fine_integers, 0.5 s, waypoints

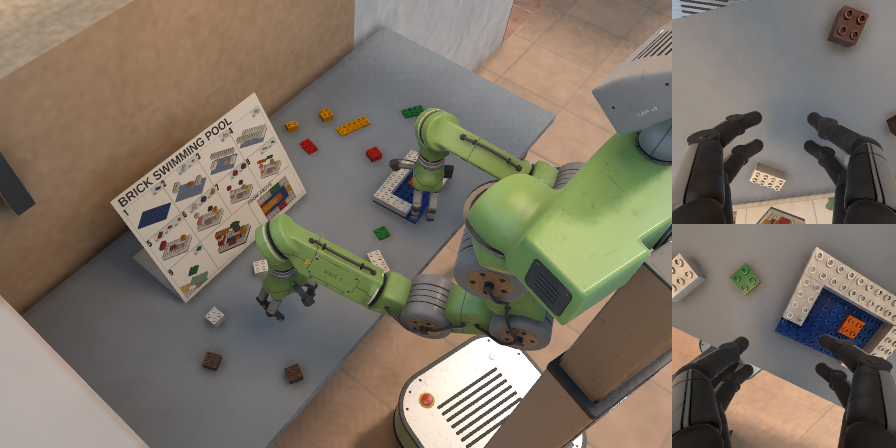R 426 18 82, 0 -1 -100, 77 -64 1, 77, tips 18 -47 147, 18 46 146, -18 46 147, -18 -46 147. L 370 428 70, 0 0 -100, -9 100 0, 50, tips 19 33 146, 18 -33 146, -18 -33 146, -18 33 147. Base. Camera -191 667 1249, 48 -31 -82, -54 -84 0
42601,1796,8200,28363,13243,-35,7704,1849,-4666,14652,1842,4638,14649,-1842,4591,14675,-1842,-4607,14666,37027,42788,6960,1429,-31367,49,4984,1877,3314,14639,1842,-3270,14616,-1842,-3256,14618,-1842,3278,14677,0,0,0

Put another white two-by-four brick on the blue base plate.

36602,16655,6451,23935,20322,12,7756,1849,-4683,14652,1842,4688,14647,-1842,4626,14675,-1842,-4610,14667,37032,42809,6941,1429,-31378,57,5013,1877,3316,14610,1842,-3303,14621,-1842,-3290,14623,-1842,3289,14603,1,-4,0
